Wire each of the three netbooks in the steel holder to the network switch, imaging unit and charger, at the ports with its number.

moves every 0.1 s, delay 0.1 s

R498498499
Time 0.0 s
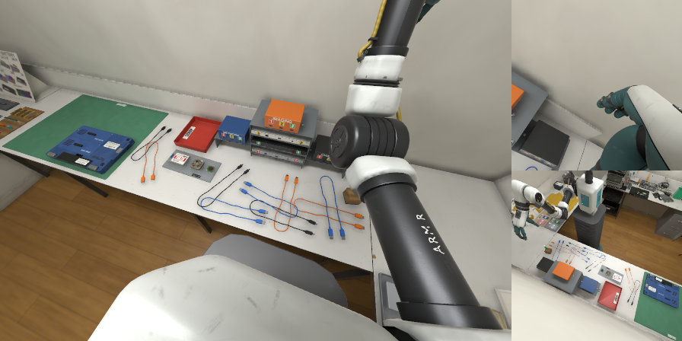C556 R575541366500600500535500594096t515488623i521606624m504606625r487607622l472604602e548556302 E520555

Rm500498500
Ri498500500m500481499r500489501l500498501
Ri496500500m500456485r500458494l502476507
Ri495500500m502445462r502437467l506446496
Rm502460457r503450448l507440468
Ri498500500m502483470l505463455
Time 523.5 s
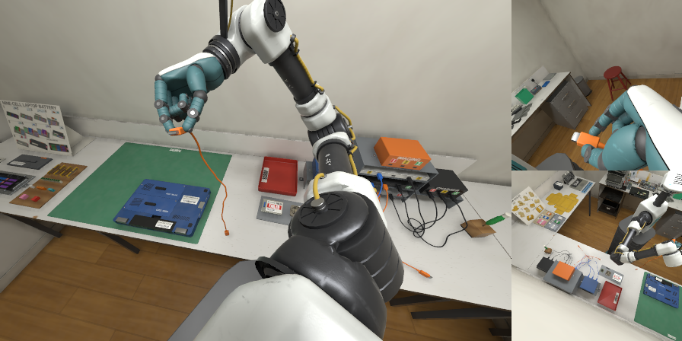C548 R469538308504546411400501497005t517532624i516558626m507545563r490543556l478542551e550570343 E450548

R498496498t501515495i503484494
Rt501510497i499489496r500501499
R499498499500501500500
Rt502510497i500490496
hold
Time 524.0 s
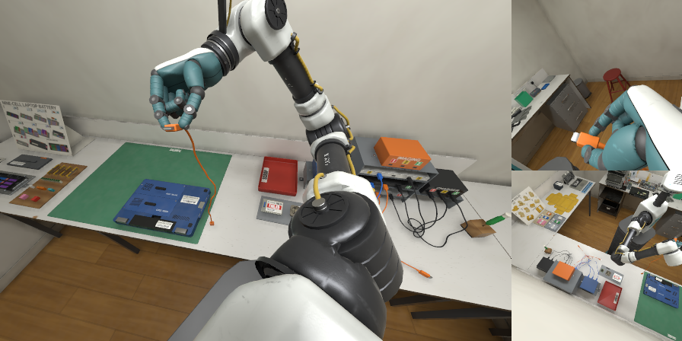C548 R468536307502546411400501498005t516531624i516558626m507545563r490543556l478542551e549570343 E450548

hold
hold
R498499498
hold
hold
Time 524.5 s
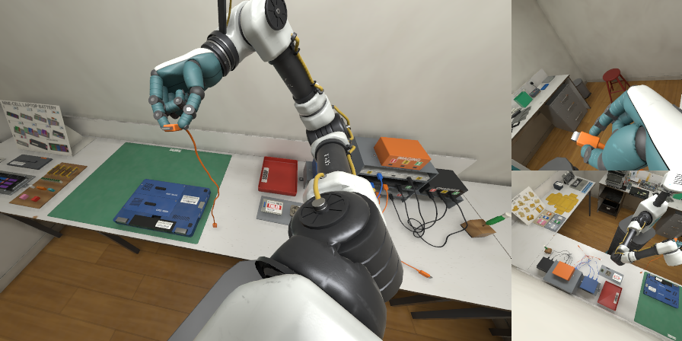C548 R468536307502546411400501498005t517532624i516559625m507545563r490543556l478542551e549570343 E450548

R499499499
hold
hold
hold
hold
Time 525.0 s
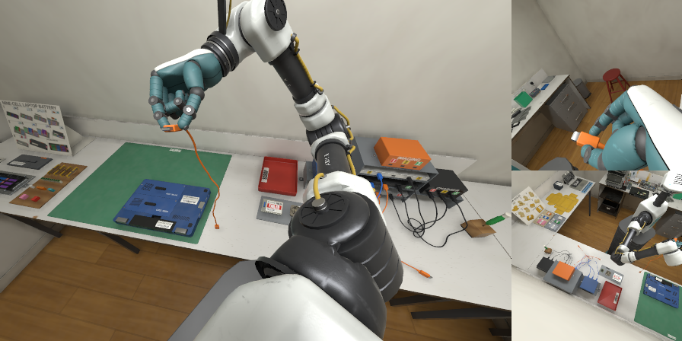C548 R468536307502546411400501498005t517532624i516559625m507545563r490543556l478542551e549571343 E450548

B499500497
B497499487
B494497472
B491495456
B489494444
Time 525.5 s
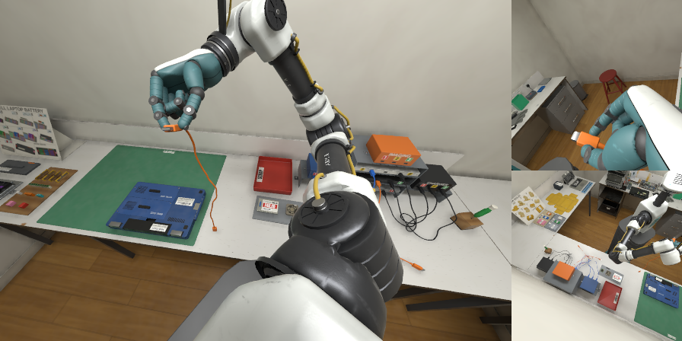C548 R469537307503546411400501498005t517532624i516559625m507545563r490543556l478542551e548571344 E450548

B487493434
B485493428
B483493422
B484493423
B485493426
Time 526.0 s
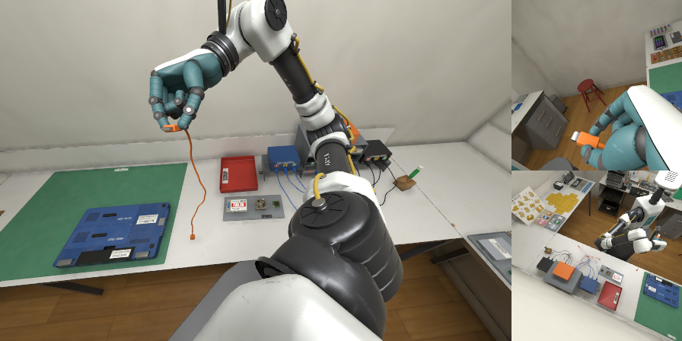C548 R468536307502546411400501498005t517532624i516559625m507545563r490543556l478542551e549571343 E450548

B486493433
B488494442
B491496455
B494497469
B497498484
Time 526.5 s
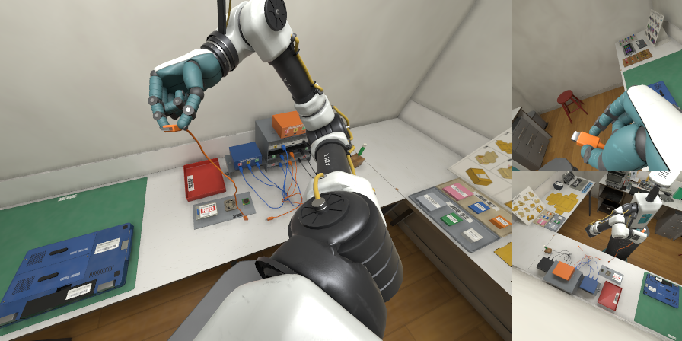C548 R468536307502546411400500498005t517532624i516559625m507545563r490543556l478542551e546571344 E450548

B499498490
B500497485
B499494470
B499491455
Rt500511497 B498488443
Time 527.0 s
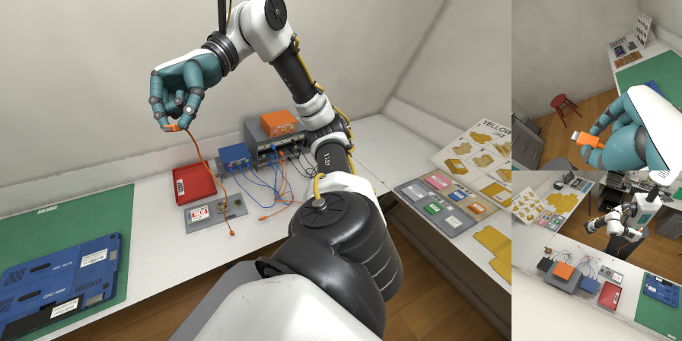C548 R469537307502546411400501498005t517532624i516559625m507545563r490543556l478542551e548570344 E450548

B498485434
B497484427
B498484422
B498484423
B498484426
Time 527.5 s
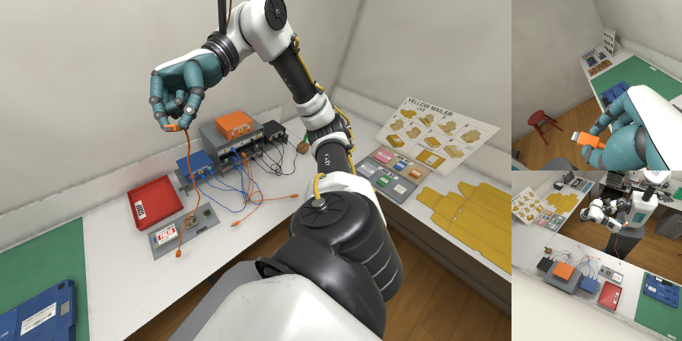C548 R468536307502546411400501498005t516532624i516559625m507545563r490543556l478542551e545570344 E450548

B497486433
B498488441
B499490453
B499493466
B499496481
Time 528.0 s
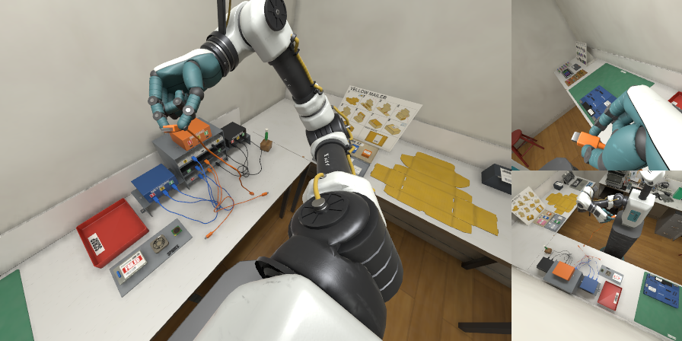C548 R468536307502546411400500498005t516532624i516559625m507545563r490543556l478542551e546571343 E450548

hold
hold
hold
hold
hold
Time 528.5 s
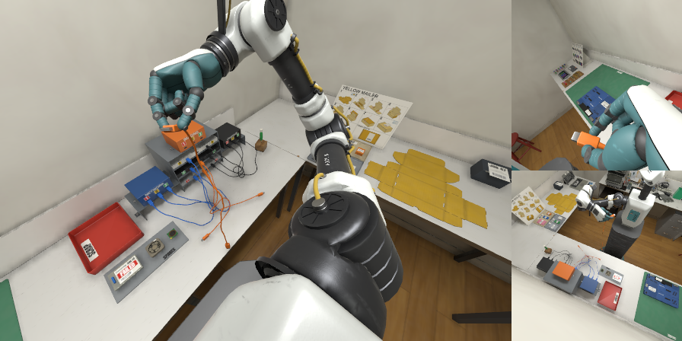C548 R468536307502546411400501498005t516532624i516559625m507545563r490543556l478542551e549571343 E450548

hold
hold
hold
hold
hold
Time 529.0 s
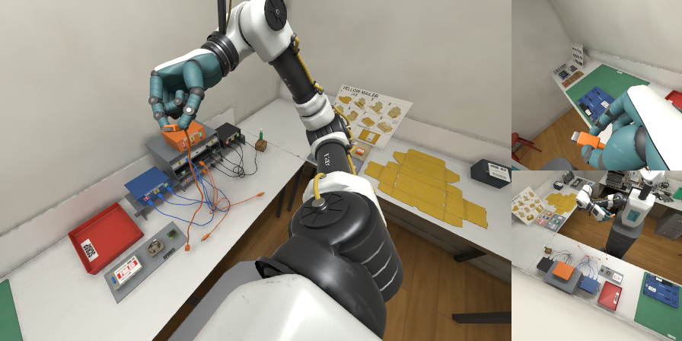C548 R468536307502546411400501498005t516532624i516559625m507545563r490543556l478542551e549570343 E450548

hold
hold
hold
hold
hold
